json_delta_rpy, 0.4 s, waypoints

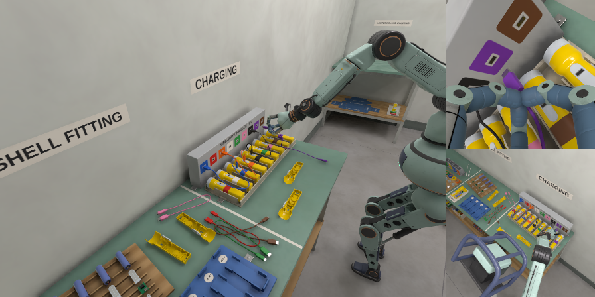R 662 234 101, 78 -2 -62, -62 -16 -77, 0, tips 0 -6 131, 7 4 132, -9 3 133. Base. Camera 184 1257 679, 52 -67 -53, -80 -59 -4

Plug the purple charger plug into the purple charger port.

{"arm": {"position": {"x": 16.4, "y": 5.5, "z": 1.0}, "rotation": {"roll": -0.4, "pitch": -1.3, "yaw": -0.2}, "thumb": {"thumb_x": 0.0, "thumb_y": 7.1, "thumb_z": -5.0}, "index": {"index_x": -12.6, "index_y": -7.4, "index_z": -10.7}, "middle": {"middle_x": 13.6, "middle_y": -6.1, "middle_z": -10.7}}, "base": {"forward": 0.0, "left": -0.2, "turn_left": 0.0}}
